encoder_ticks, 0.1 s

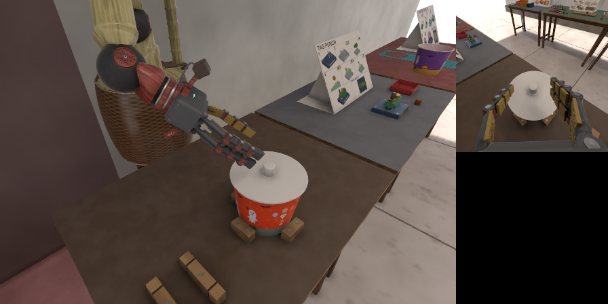R joints 22 10 50 77 73 55 53, 698 -39 228, 50 64 -58, 78 -62 -1, 85. Torso joints 243. Camera 1015 -343 528, -64 49 -59, 62 78 -2
2303,2167,2614,2924,2883,2670,2656,85,243

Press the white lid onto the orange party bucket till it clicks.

2339,2138,2596,2946,2841,2703,2680,90,243
